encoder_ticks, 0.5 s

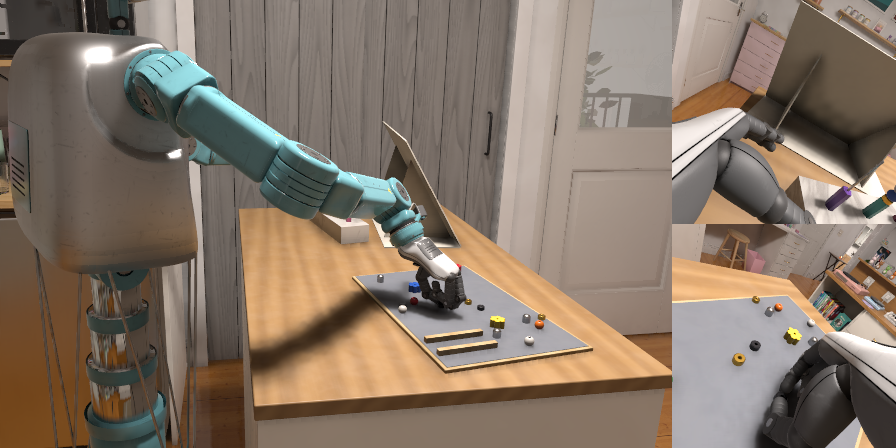R joints 31 66 -47 97 27 -84 122, 434 -520 11, 17 0 -99, 6 -100 1, 2, tips 18 33 107, 18 57 108, 6 44 67. L joints 52 15 2 35 78 -67 -6, 635 193 94, -8 -92 -37, -99 4 12, 96, tips 15 12 123, 21 -106 124, 4 -106 125. Torso joints 382. Base. Camera -360 -1256 463, 57 77 -27, 81 -59 2
2396,2797,1510,3154,2359,1091,3436,2,18,33,107,18,57,108,6,44,67,2636,2214,2068,2445,2933,1280,1981,96,15,12,123,21,-106,124,4,-106,125,382,0,0,2048

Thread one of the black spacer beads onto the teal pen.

2473,2800,1502,3275,2382,997,3382,0,18,35,105,19,54,106,6,44,67,2637,2214,2068,2444,2933,1281,1980,96,15,12,123,21,-106,124,4,-106,125,382,0,0,2048
